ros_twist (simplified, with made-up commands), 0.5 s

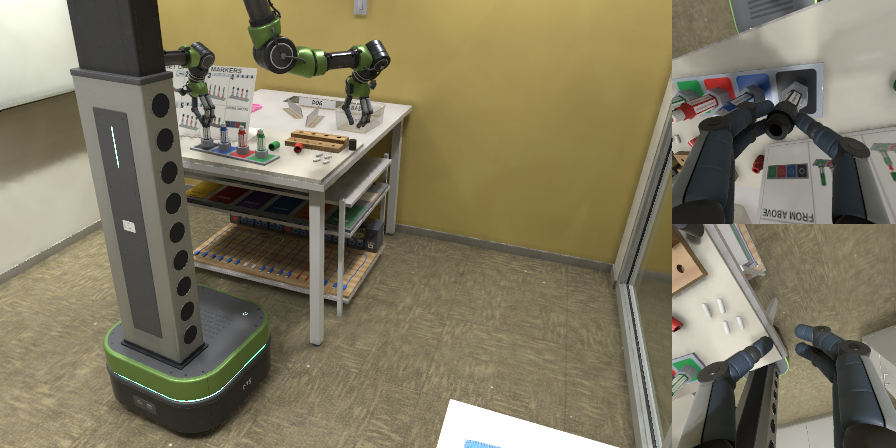R 483 -404 937, 0 0 -100, -25 -97 0, 24, tips 0 -21 145, 12 20 147, -12 20 147. L 406 192 878, -6 -24 -97, 22 94 -25, 22, tips 0 20 145, 12 -19 147, -12 -20 146. Base. Camera -1124 -1146 1437, 80 40 -45, 46 -89 2

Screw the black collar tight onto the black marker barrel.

right_twist: {linear: {x: 0.000, y: 0.000, z: 0.000}, angular: {x: 0.00, y: 0.00, z: 0.00}}
right_gripper: {position: 0.024}
right_thumb: {thumb_x: 0.000, thumb_y: 0.000, thumb_z: 0.000}
right_index: {index_x: 0.000, index_y: 0.000, index_z: 0.000}
right_middle: {middle_x: 0.000, middle_y: 0.000, middle_z: 0.000}
left_twist: {linear: {x: 0.005, y: -0.001, z: 0.001}, angular: {x: 0.00, y: -0.01, z: -1.42}}
left_gripper: {position: 0.007}
left_thumb: {thumb_x: 0.000, thumb_y: 0.000, thumb_z: 0.000}
left_index: {index_x: 0.000, index_y: 0.000, index_z: 0.000}
left_middle: {middle_x: 0.000, middle_y: 0.000, middle_z: 0.000}
cmd_vel: {linear: {x: 0.000, y: 0.000}, angular: {z: 0.000}}
